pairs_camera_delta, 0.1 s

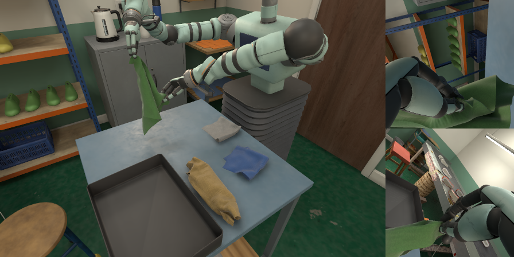R -194 -243 715, 0 96 28, -2 28 -96, 0, tips 13 43 103, 18 54 104, 4 33 102. L -107 -109 797, -69 73 2, 52 51 -68, 0, tips 13 -34 105, 18 -40 105, 3 -39 106. Base. Camera 576, -1 -80 -60

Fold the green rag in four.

R: position x=-12 y=-2 z=+24 rotation rx=+0.7 ry=+0.9 rz=+0.5 thumb thumb_x=+1 thumb_y=+9 thumb_z=-4 index index_x=+0 index_y=-6 index_z=-2 middle middle_x=+0 middle_y=+1 middle_z=+1 | L: position x=+5 y=+5 z=-19 rotation rx=+1.3 ry=+1.5 rz=-2.0 grip=+1 thumb thumb_x=+4 thumb_y=-31 thumb_z=-17 index index_x=-3 index_y=+20 index_z=-10 middle middle_x=+1 middle_y=+11 middle_z=-6 | base forward=+0 left=+0 turn_left=+0.0
